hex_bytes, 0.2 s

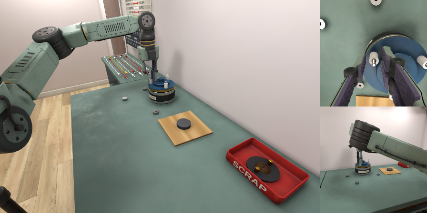R -59 287 718, 0 100 0, 89 0 46, 26. Base. Camera 403, -2 54 84, 100 4 0

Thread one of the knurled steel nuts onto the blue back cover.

7F5801741800800800C77800800800
